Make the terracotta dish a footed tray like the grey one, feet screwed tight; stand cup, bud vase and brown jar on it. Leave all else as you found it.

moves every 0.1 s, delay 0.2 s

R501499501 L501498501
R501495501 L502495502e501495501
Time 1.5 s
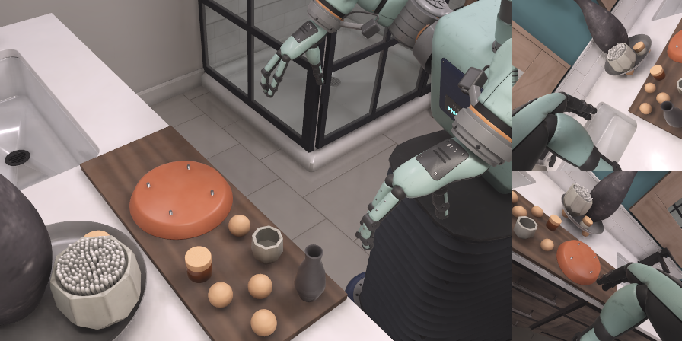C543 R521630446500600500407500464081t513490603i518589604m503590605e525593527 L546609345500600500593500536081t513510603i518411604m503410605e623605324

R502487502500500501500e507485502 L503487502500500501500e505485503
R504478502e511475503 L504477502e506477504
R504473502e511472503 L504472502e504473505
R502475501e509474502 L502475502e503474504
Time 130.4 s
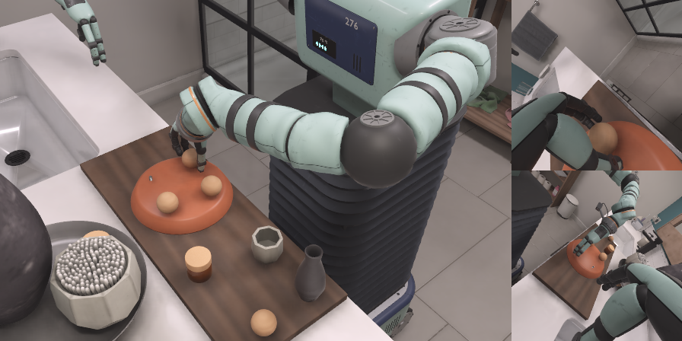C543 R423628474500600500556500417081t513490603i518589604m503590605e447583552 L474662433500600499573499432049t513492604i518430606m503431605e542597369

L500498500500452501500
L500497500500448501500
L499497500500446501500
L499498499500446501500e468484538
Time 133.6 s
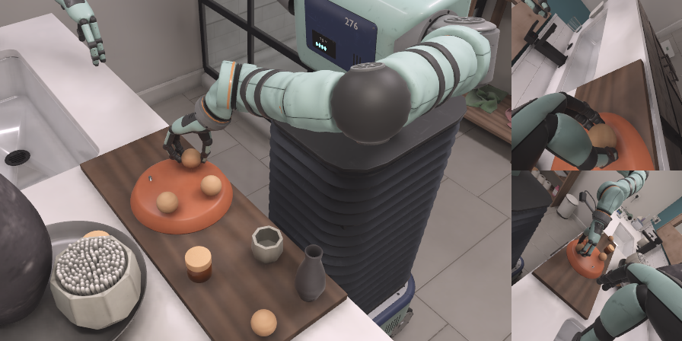C543 R423628474500600500556500417081t513490603i518589604m503590605e447583552 L474662433501600499588499453029t513482604i518441605m503439605e540588373

L500499500501540501500t501482495i499511497m501507498
L501499500500544500500t500483496i499510498m501506499
L502499500500549499500t500484496i500509498
L502499501501551499500t499482495i500511497
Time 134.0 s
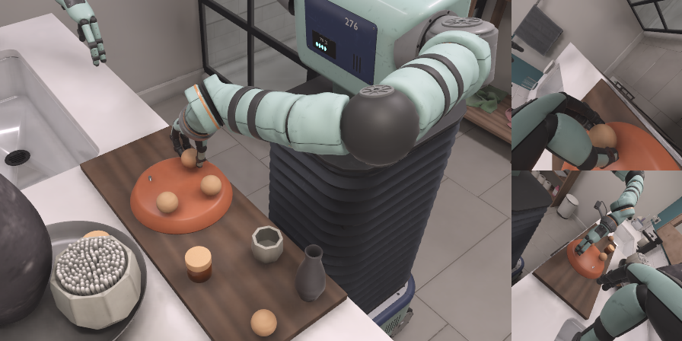C543 R423628473500600500556500417081t513490603i518589604m503590605e447583552 L474662433500600498542499409030t514482604i518440605m503439605e541599370

L502499501501550499500t499486497i500508498m500505498
L502499501501542500500t500495499i499502499m500501499
L502499501500532500500t501500500i499499500m500499500
L502497501500518500500t500501500i500498500m500498500e488507514
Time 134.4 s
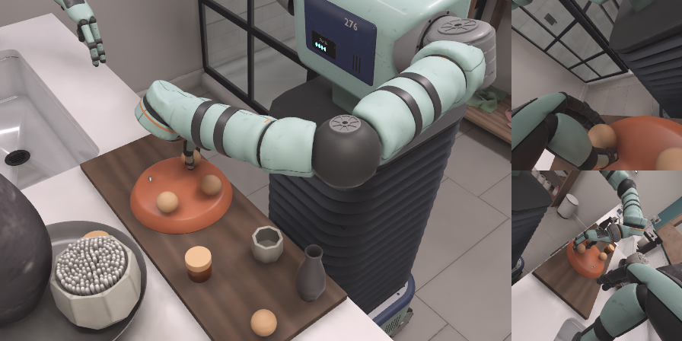C543 R423628473500600500556500417081t513490603i518589604m503590605e447583552 L474662433499600500475500403031t514484604i518440605m503439605e532609378

L502496501500503499500t499501500i500498500m500497500
L502496500500483499500t499501500i500497500m500497500
L501498500499465500500t499504500i500494500m500495500
L501498500499454500500t499507500i500492500m500493500
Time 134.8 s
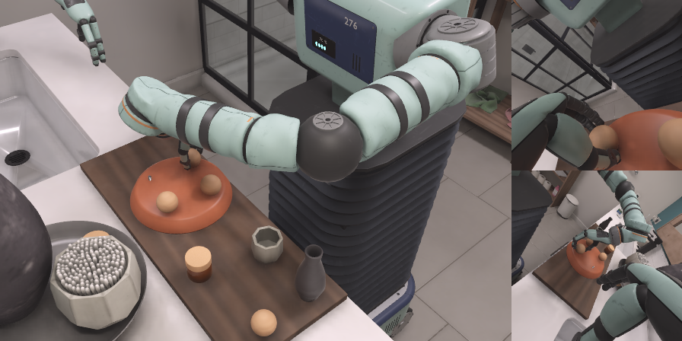C543 R423628474500600500556500417081t513490603i518589604m503590605e448582552 L474661433500600500477500403036t514486605i518438605m503436605e531611379

L502498500500449501500t499505500
L501498501500447501500
L500498501501447501500
L501498501501450501500
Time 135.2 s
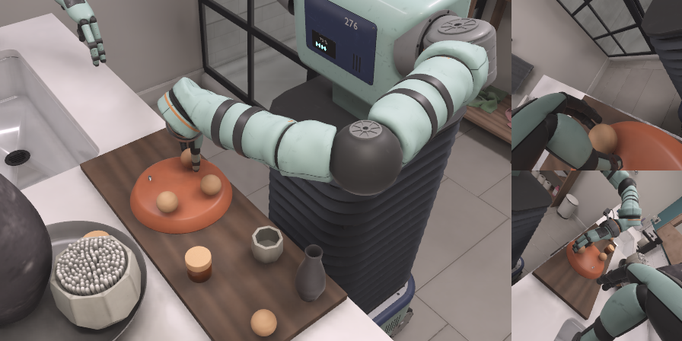C543 R423628473500600500556500417081t513490603i518589604m503590605e448583552 L474661433500600498549498413049t513491605i518430605m503430605e541603370

L502498501501454500500
L501498501501452500500
L499497500500448501500
L499497499500446501500
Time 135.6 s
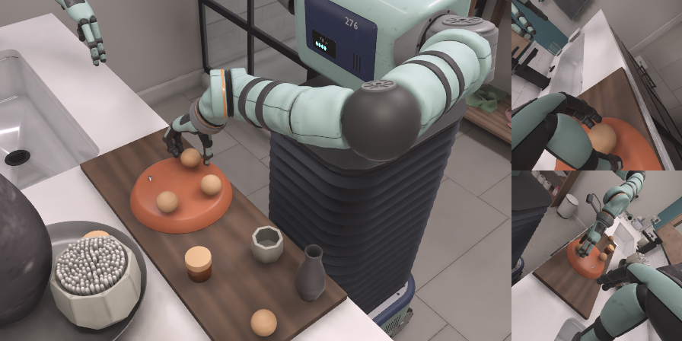C543 R423628474500600500556500417081t513490603i518589604m503590605e447583552 L474661433501600500598499479049t513491605i518430605m503430605e541592372

L499497499500446501500
L500498500499447501500
L500498500499447500500t500498500i500501500m500501500e470472550
L501497499499450500500t500496500i500502500
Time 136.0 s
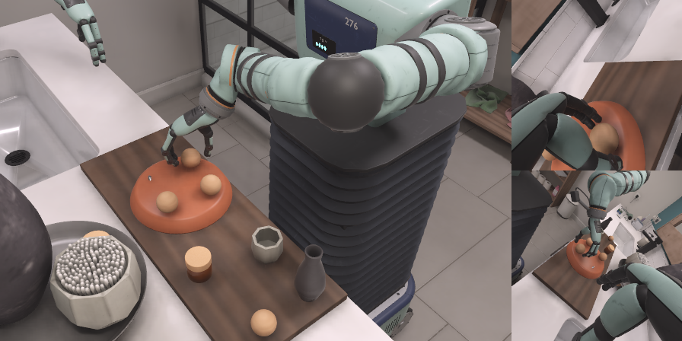C543 R423628474500600500556500417081t513490603i518589604m503590605e447583552 L474661433500600501588500548049t513491605i518430605m503430605e529586385

L501497499499454500500t500498500i500501500
L502498499499469500500t500496500i500502500m500501500
L502498499499487500500t500490499i500506500m500504500
Lt500501500i500501500m500502500
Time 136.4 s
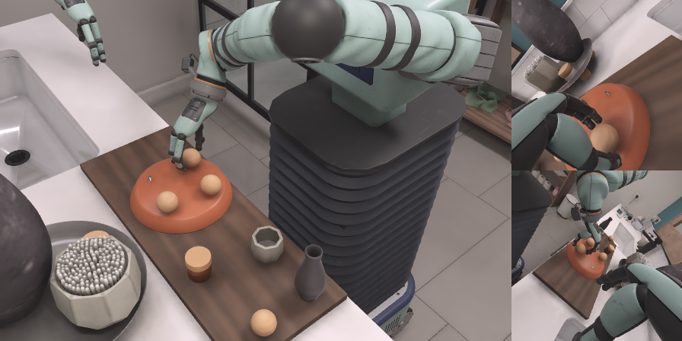C543 R423628474500600500556500417081t513490603i518589604m503590605e447583552 L473660433499600500542500591045t513488605i518432605m503431605e521577403

hold
Lt500503500i500499500m500502500
L502498500i500501500
L503498499t500499500i500501500m500501500
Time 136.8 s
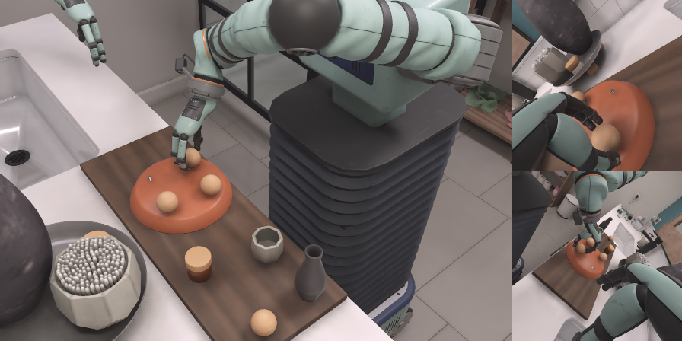C543 R423628473500600500556500417081t513490603i518589604m503590605e447583552 L474660433499600500539501592042t513488605i518433605m503434605e520577404

Lt500495500i500506500m500505500
Li500505500
Lt500495500i500505500m500505500
Lt500501500i500505500m500505500
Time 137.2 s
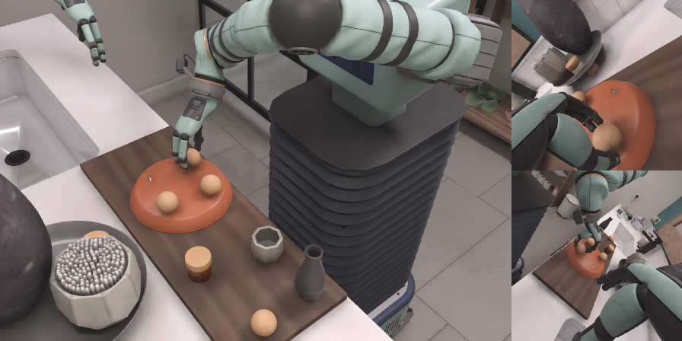C543 R423628474500600500556500417081t513490603i518589604m503590605e447583552 L474660432499600500540501592034t513485605i518438605m503438605e521576404

Li501500500m500505500
Lt500490498i500506499m500502499
L502499500t502476494i499514496m500505498
Lt502470491i499518495m500508497
L502502500t502477494i499515496m500506498
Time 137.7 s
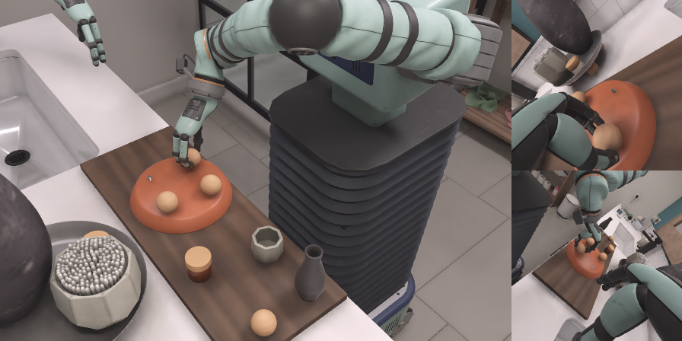C543 R423628474500600500556500417081t513490603i518589604m503590605e447583552 L474660432499600500540501592029t513483604i518440605m503442605e521576404

L502506499t503476493i499517495m501508497
L502507499t503474491i499519494m501509497
Lt504470489i499521493m501510497
L501507499t504467487i499523493
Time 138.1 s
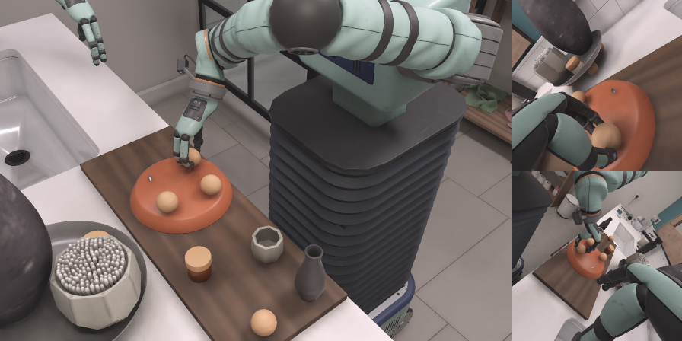C543 R424628474500600500556500417081t513490603i518589604m503590605e447583552 L474661432499600499540501592028t512482604i518440605m503442604e521577404

Li499523492
hold
L501507499501505499500t504468488i500522493
L501507499500513499500t504469488i500521493m501509497
L501507499500518499500t504471490i500519494
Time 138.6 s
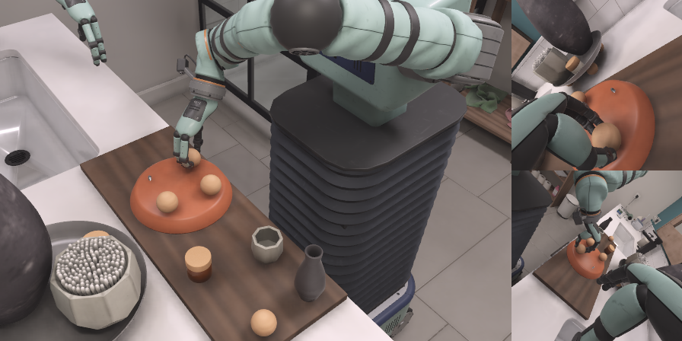C543 R424628474500600500556500417081t513490603i518589604m503590605e447583552 L474661432499600500543501590027t512481604i517440605m503442604e521577402

L501507499500519499500t503473491i499518495m500508498
L501507499500519500500t503475492i499517495m500507498
L501507499501519500500i498516495
L500507500501519499500
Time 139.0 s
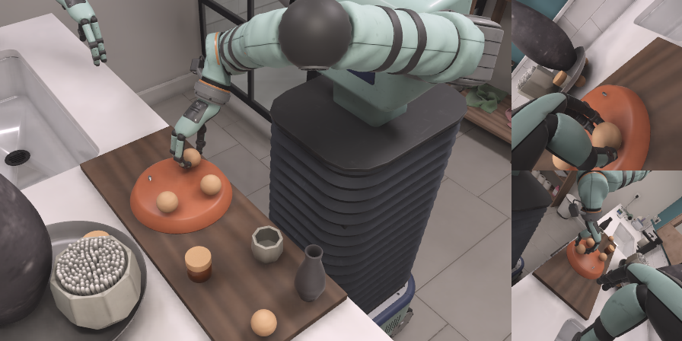C543 R424628474500600500556500417081t513490603i518589604m503590605e447583552 L474661432499600499566501575028t513482604i519440605m503443604e524580395

L500507500500519499500t501473491i499518495m501507498
L501506500500519500500t501469489i500521494m501508498
L500506500500519500500t501467487i500522493m501509497
L500507500500520499500
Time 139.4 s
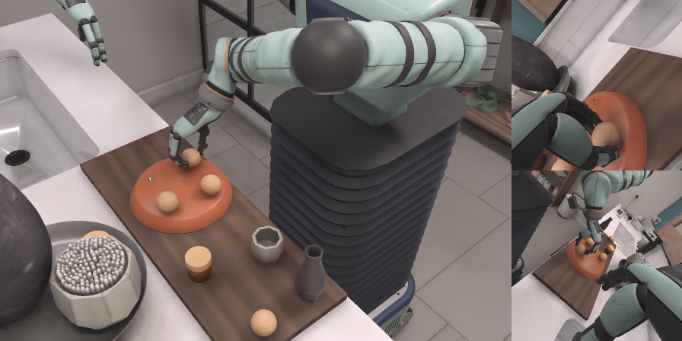C543 R424628474500600500556500417081t513490603i518589604m503590605e447583552 L474661432499600500584501554027t516481604i517440605m503443604e528583387

L500507500500520499500
L500506501500519500500t499468488
L500506501500519500500
L500506502500520499500t497470489i502521494m501507498
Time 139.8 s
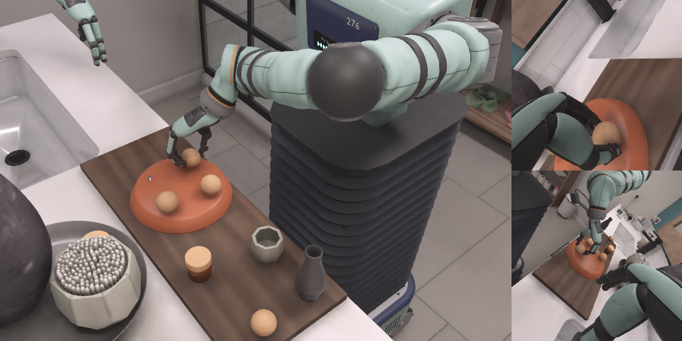C543 R424628473500600500556500417081t513490603i518589604m503590605e447583552 L474661432499600500597501525026t520481604i515440605m502444604e533587380

L500506502500520499500
L500506503501514500500t494472490i502520494
L500506503500507500500t492473491i501519494m501505498
Lt491474492i501519495
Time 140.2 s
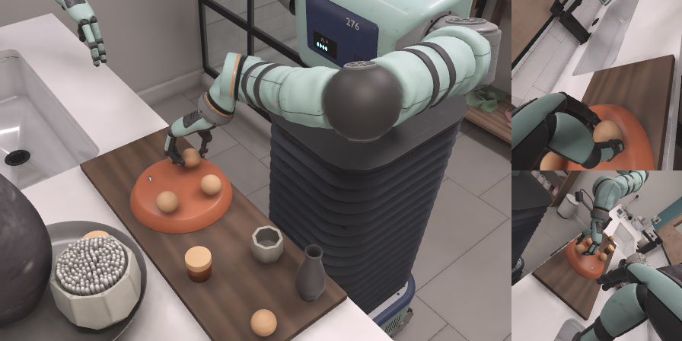C543 R424628473500600500556500417081t513490603i518589604m503590605e447583552 L474661431499600500600501504025t525480603i516440605m502446604e537590375

Lt491475492i502518495m501504498
Lt496478494i501516496m501503499
L501505504501500500500t496490498i501508498m501502499
L501504505501498500500t499500500i499500500m500499500
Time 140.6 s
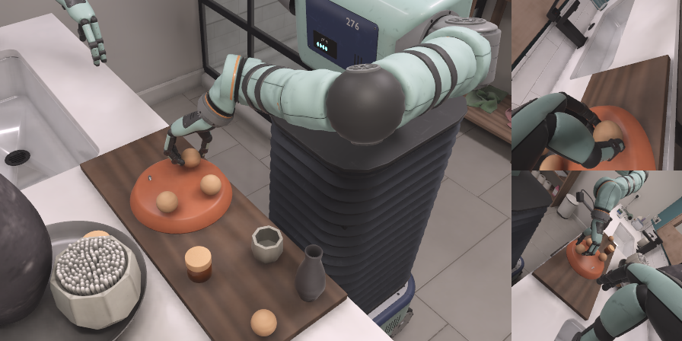C543 R424628473500600500556500417081t513490603i518589604m503590605e447583552 L473661431499600500600501503025t526480603i515440605m502446604e537590375

L501503505500498499500t500501500i500499500
L501501506500497499500t500501500i500498500m500498500
L501497505t500501500m500498500
L502495502t500501500i500498500m500498500
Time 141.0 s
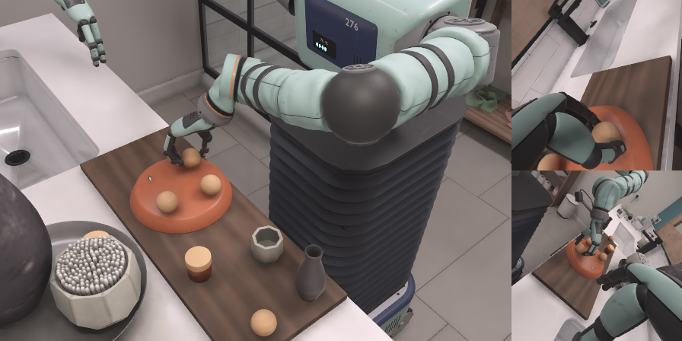C543 R423628474500600500556500417081t513490603i518589604m503590605e447583552 L473661433500600500600500507031t525483604i514437605m502443604e536590376

L502488500500499500500t496507500i501493500m501489500
L503478498500498500500t492510501i502490501m501484501
L508475485500497500500t491508501i502493500m501488501
L514477469500494500500t492504501i502497500m501495501
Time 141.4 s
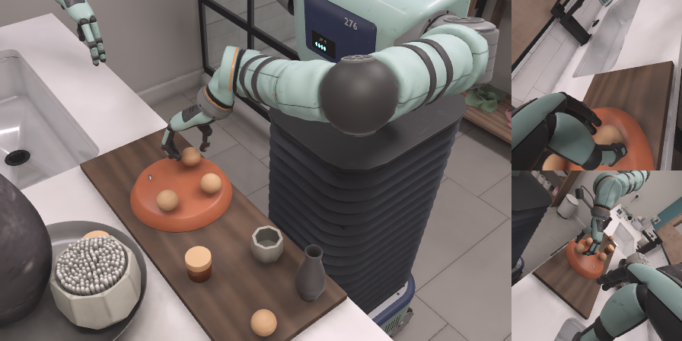C543 R423628474500600500556500417081t513490603i518589604m503590605e448583552 L473656433500600500600500509044t522489604i515431605m502433604e537586377

L518482457500492500500
L521487451500492500500t497500500i501500500
L522491450500491500500
L522491450500491500500
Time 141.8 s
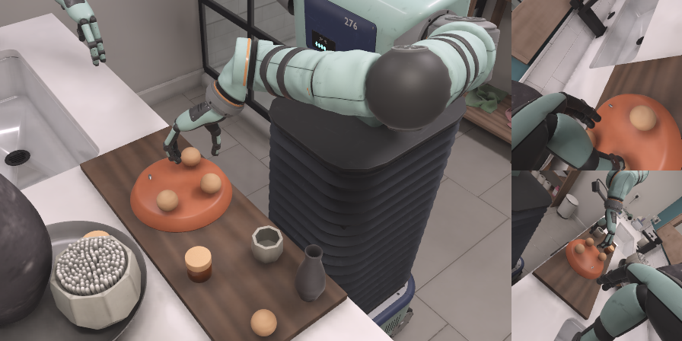C543 R423628474500600500556500417081t513490603i518589604m503590605e447583552 L481648416500600500598500519052t514493605i517428605m503428605e552581368

L522491450499492500500e543497487
L522491450499492500500e544496490
L521491450500491499500
L521490450500491499500
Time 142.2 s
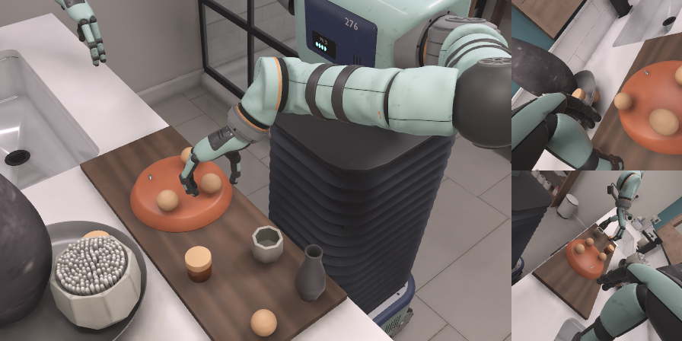C543 R423628474500600500556500417081t513490603i518589604m503590605e447583552 L491644391499600500594501533052t513493605i518428605m503428605e573579361

L521491450499491500500
L522491450499492500500
L521497451500492500500
L521506453500492500500
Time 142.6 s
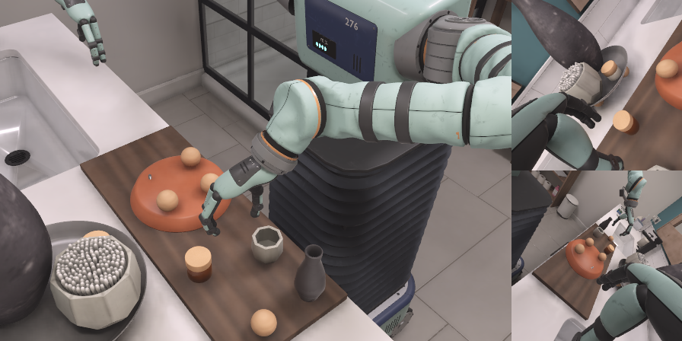C543 R423628473500600500556500417081t513490603i518589604m503590605e447583552 L499641371499600500590501544052t513493605i518428605m503428605e591580360

L517519461499493499500
L512530471499495499500
L508530482
L505523490e496505498
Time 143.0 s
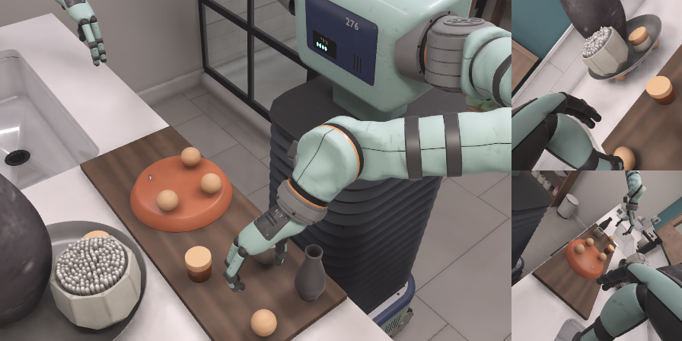C543 R424628473500600500556500417081t513490603i518589604m503590605e447583552 L507649353500600500585500553052t513493605i518428605m503428605e598585360

L503513496e495501499
Le498502499
L501499501
hold
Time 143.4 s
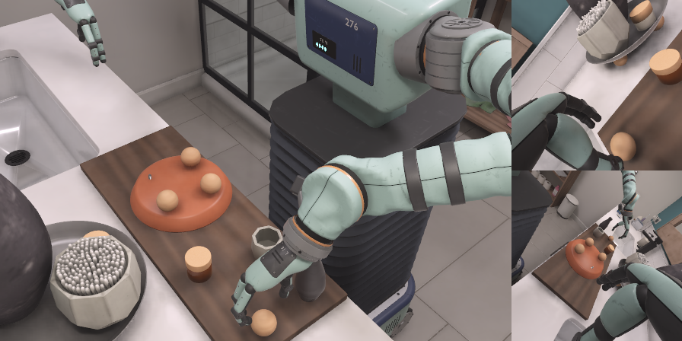C543 R423628473500600500556500417081t513490603i518589604m503590605e447583552 L508656350500600500585500553052t513493605i518428605m503428605e598586359

hold
hold
L500506500
L500514500
L500519500500499501500
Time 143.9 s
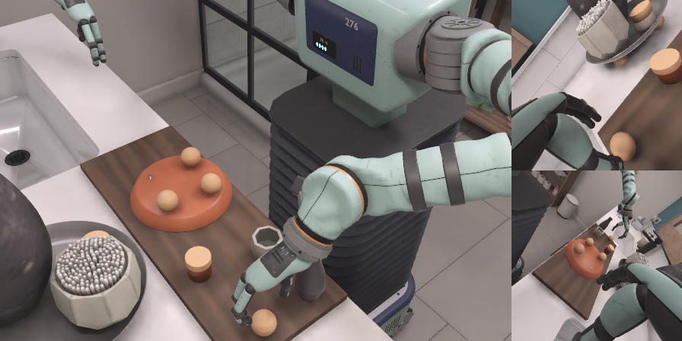C543 R423628473500600500556500417081t513490603i518589604m503590605e447583552 L508658350500600500585500553052t513493605i518428605m503428605e598587359

L500519500t499498500i500503500m500503500
L500516501500500500500t499492500i500508500m500508500
L501512501t500489500i500512500m500512500
L501507501t500499500i500502500m500502500
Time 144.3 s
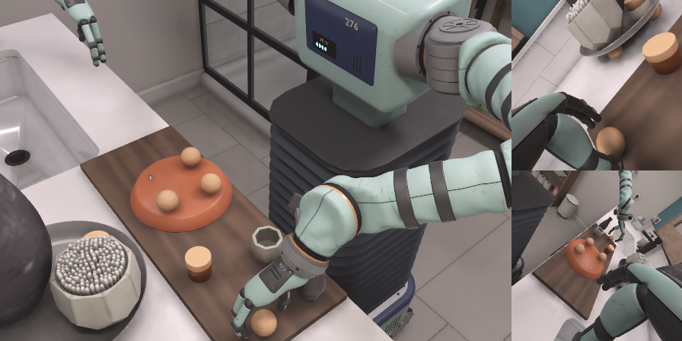C543 R423628473500600500556500417081t513490603i518589604m503590605e447583552 L508666350500600500584500554046t513490605i518431605m503431606e595591358

L501501501t501491498i500506499m500503499
Lt502478495i500514497m500507498
Lt503467488i499522493m501513496
Lt503469488i499523493
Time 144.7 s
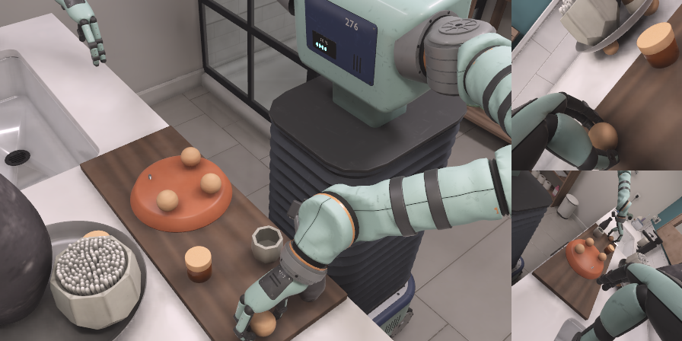C543 R423628473500600500556500417081t513490603i518589604m503590605e447583552 L508668350500600500584500554031t513482604i518438605m503438605e595592357

Lt503468488i499524493m501511497
L501497501t503469489m500511497
L500487502500498500500t503472489i499521493m500510497
L497478505500496500500t502475492i500517495m500508498
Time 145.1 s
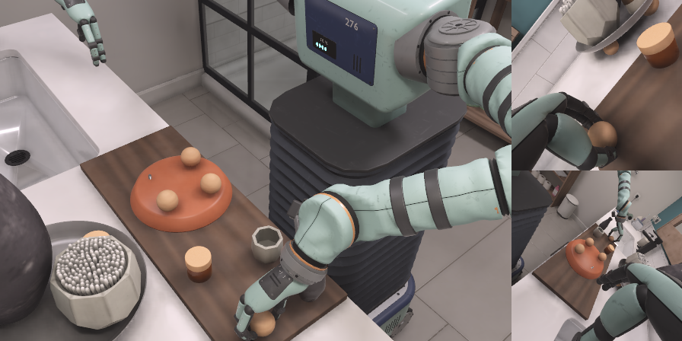C543 R423628473500600500556500417081t513490603i518589604m503590605e447583552 L508668350500600500584500554029t513481604i518439605m503440605e595592357

L489475518500493500500t502482495i500513497m501505499
L480477531500490500500t501487497i500510498m501503499
L473481539500488500500t501490498i499508498m500503499e460490501
L471484542500487500500t501491499i499507499m500502500e450488505
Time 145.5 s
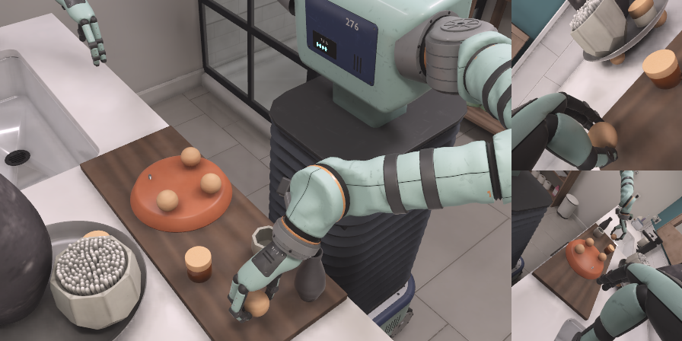C543 R424628473500600500556500417081t513490603i518589604m503590605e447583552 L501658360500600500577500564031t513482604i518439605m504439605e590588358

L470485544500487500500t501489497i499508498m500503499
L471485544500487500500t502483496i500511498m500505499
L471485543500487500500t502482495i500513497
L471485543500488500500t503478494i499515496m500507498
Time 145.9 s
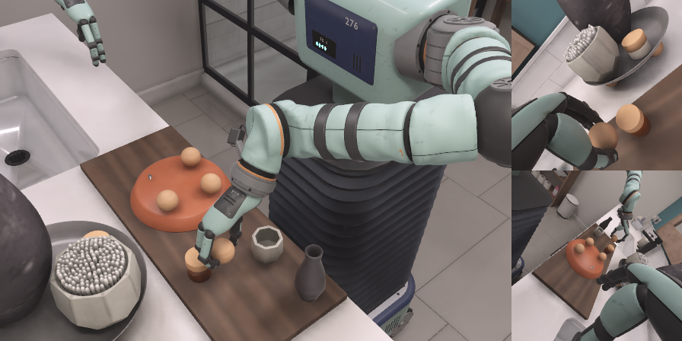C543 R423628473500600500556500417081t513490603i518589604m503590605e447582552 L489652376500600500564500577031t513482604i518439605m503439605e567582362

L471485543500488501500
L471485543500487501500
L472484543500487500500i500515496m501506498
L472485543500487500500
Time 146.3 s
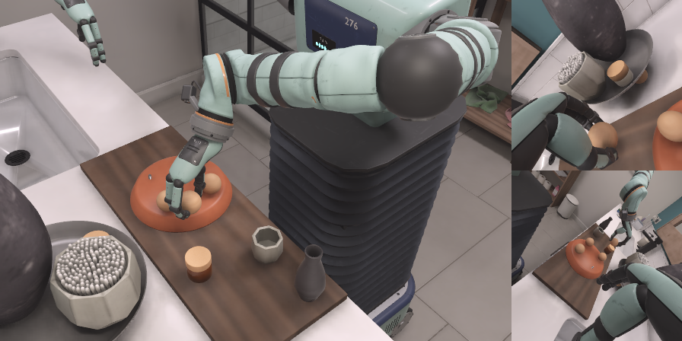C543 R423628474500600500556500417081t513490603i518589604m503590605e447582552 L473646398500600500546500589030t513482604i517439605m503440605e544576375

L471489543500488501500t501480495i500514497
L472495542500488501500t501481495i499513497m500505499
L477509536501490501500
L482521528501493501500t502482496i499512497m500504499
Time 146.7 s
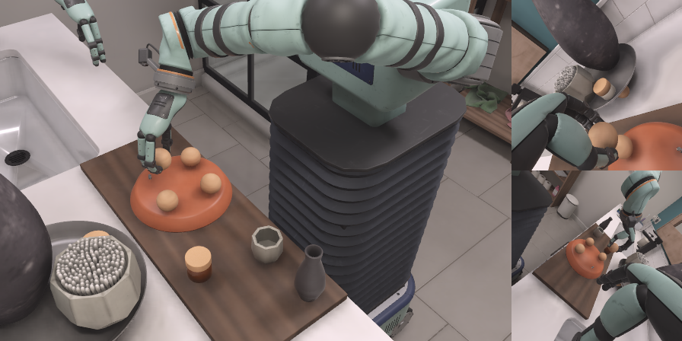C543 R423628474500600500556500417081t513490603i518589604m503590605e447582552 L461642414500600499530500595030t513482604i518439605m503440605e526572397

L489523517500495501500t502483496
L495518508t502484496i500511497
L500509503
L502502500
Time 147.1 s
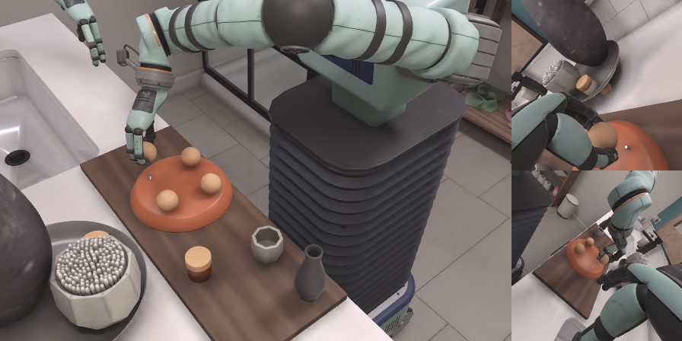C543 R423628474500600500556500417081t513490603i518589604m503590605e447582552 L455652423500600499522501598030t513482604i518439605m503440605e518579407

Lt502483495i499512497
Lt502481495i499513497m500505498
L501500500t502480495i499514497m500506498
L501506499500499500500t502478494i499515496
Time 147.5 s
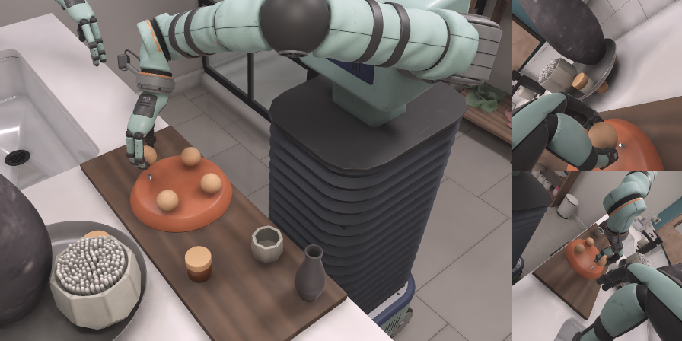C543 R423628474500600500556500417081t513490603i518589604m503590605e447582552 L455653423500600500522500597030t513482604i518439605m503440605e518580407

L502511499i499516496m501506498
L503512499i499515496
L503510499t502479494
L502504500
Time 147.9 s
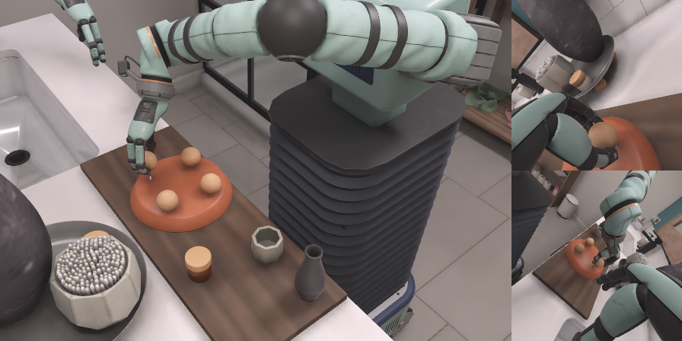C543 R423628474500600500556500417081t513490603i518589604m503590605e447582552 L455657423500600500521500598030t513482604i517439605m503440605e517582407

Lt502480495i500514497
hold
hold
L501499500t501482496i499513497m500505499
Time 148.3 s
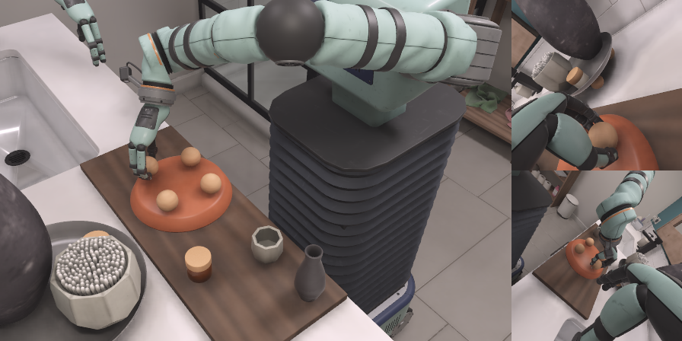C543 R423628474500600500556500417081t513490603i518589604m503590605e447582552 L455659423500600500521500598030t513482604i518439605m503440605e517583408

L502501500t501483496i499512497m500504499
L502502500t501484496
L502501499i500511498
L502500499
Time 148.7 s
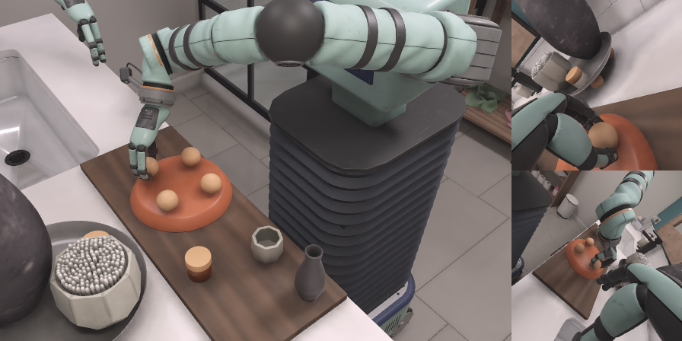C543 R423628474500600500556500417081t513490603i518589604m503590605e447582552 L455660423500600500521500598030t513482604i518439605m503440605e517584408

L502501500i499512497
L501501500
L501501500
L502502500t502483496
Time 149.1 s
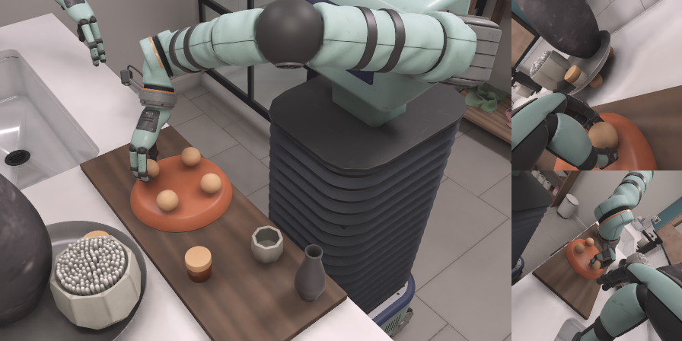C543 R423628474500600500556500417081t513490603i518589604m503590605e447582552 L455661423500600500521500598030t513482604i517439605m503440605e516584408

L502502500t502482496i500513497m500505499
hold
Lt502481495m501505498
Lt502482495
